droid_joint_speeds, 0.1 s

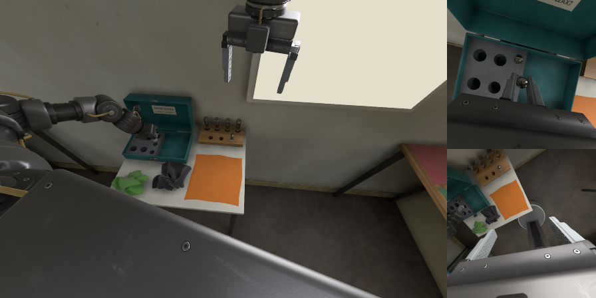R joints 152 -15 -130 85 -27 62 -154, 450 75 534, 0 0 -100, 0 -100 0, 110. L joints 62 74 -90 99 -42 -26 120, 491 539 112, 41 10 -91, 25 -97 0, 21. Torso joints 876. Base. Head 20 55. Camera 118 25 741, 54 20 -82, 34 -94 0

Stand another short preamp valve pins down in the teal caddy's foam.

[0.00, 0.00, 0.00, 0.00, 0.00, 0.00, 0.00, 0.00, -0.15, -0.01, -0.04, -0.14, 0.24, 0.06, -0.15, 0.83, 0.000, 0.000, 0.000, 0.00, 0.00, 0.00]
